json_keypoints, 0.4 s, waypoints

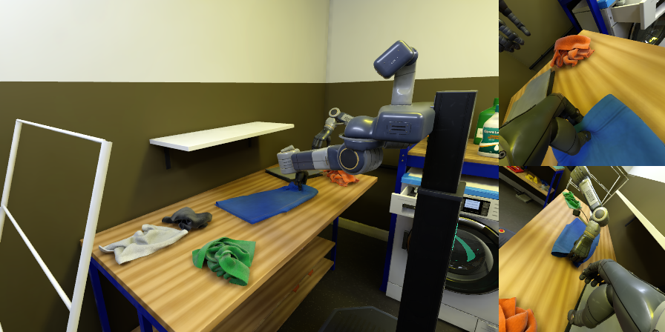R 499 -410 991, 0 0 -100, 24 97 0, 60, tips 15 9 125, 21 84 125, 4 85 125, -13 84 122, -28 87 109. L 512 -198 827, 0 6 -100, 7 100 6, 1, tips 15 -31 123, 21 -47 125, 4 -47 126, -13 -48 122, -28 -49 109. Base. Camera -182 1013 1354, 64 -72 -28, -75 -66 -3
{"right": {"points": [499.1, -410.5, 1111.1, 489.6, -449.4, 991.1, 508.8, -371.4, 991.1], "thumb": [15.0, 8.9, 124.6], "index": [20.7, 84.0, 125.5], "middle": [4.0, 84.6, 125.5], "ring": [-12.6, 84.4, 121.6], "little": [-27.7, 86.9, 109.3]}, "left": {"points": [512.3, -205.5, 946.4, 513.0, -187.8, 827.2, 511.6, -208.7, 826.0], "thumb": [15.1, -31.2, 123.5], "index": [21.0, -47.5, 124.7], "middle": [3.7, -46.9, 125.6], "ring": [-12.9, -47.7, 121.9], "little": [-28.1, -48.6, 109.3]}, "base": [0.0, 0.0, 0.000]}

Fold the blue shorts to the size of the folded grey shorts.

{"right": {"points": [498.5, -410.1, 1111.4, 489.1, -449.2, 991.4, 508.4, -371.1, 991.4], "thumb": [15.1, 8.9, 124.6], "index": [20.7, 84.2, 125.5], "middle": [4.0, 84.8, 125.5], "ring": [-12.5, 84.6, 121.6], "little": [-27.6, 86.5, 109.3]}, "left": {"points": [515.5, -180.5, 991.6, 515.1, -166.9, 872.0, 513.8, -186.9, 871.4], "thumb": [20.7, -74.0, 100.5], "index": [17.9, -23.9, 110.9], "middle": [5.1, -34.5, 118.0], "ring": [-12.7, -47.7, 122.0], "little": [-28.0, -48.5, 109.3]}, "base": [-0.2, 0.0, 0.000]}
